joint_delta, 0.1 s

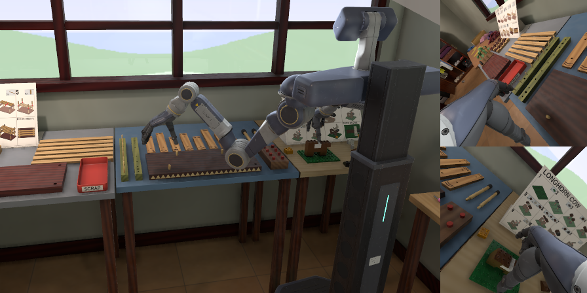R joints 41 69 -90 124 34 -100 84, 421 -119 114, 0 0 -100, 99 -17 0, 72, tips 15 -13 123, 15 106 123, 6 43 74, -10 40 66, -22 39 60. L joints 34 48 16 90 -18 -98 3, 434 580 167, 0 0 -100, -50 -87 0, 96, tips 15 12 123, 21 -106 124, 4 -106 125, -13 -107 122, -28 -104 102. Torso joints 524. Base. Camera -1062 970 804, 85 -36 -39, -38 -92 3

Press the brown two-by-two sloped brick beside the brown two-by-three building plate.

R500500500500500500500499t500500500i500500500m500500500r500500500l501500499 B500500500
